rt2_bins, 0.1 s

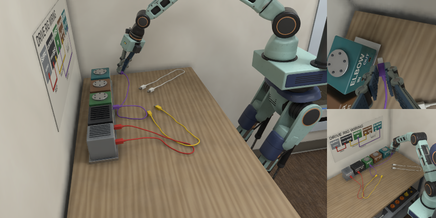R 710 -283 97, 43 -20 -88, -78 -57 -25, 16. Base. Camera 736 1088 649, -14 -85 -51, -98 19 -3

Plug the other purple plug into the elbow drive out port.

0 125 127 129 127 129 142 255 128 128 128
